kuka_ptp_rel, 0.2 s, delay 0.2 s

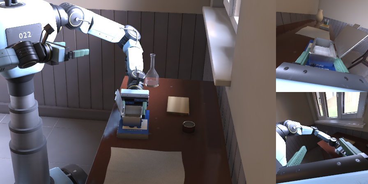R joints 87 33 -88 125 -42 17 -51, 279 105 1126, -24 96 -16, 97 24 1, 110. L joints -1 66 -29 114 -26 7 -100, 440 253 881, 73 -64 -24, -66 -75 1, 70. Torso joints 270. Camera 1430 -524 1583, -70 57 -44, 62 78 2

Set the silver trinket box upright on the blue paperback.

R: PTP_REL {A1 0.10, A2 0.02, A3 -0.07, A4 0.12, A5 -0.03, A6 -0.11, A7 0.07}
L: PTP_REL {A1 0.17, A2 0.54, A3 0.00, A4 0.47, A5 0.15, A6 -0.27, A7 0.36}
L: GRIP(50.1)
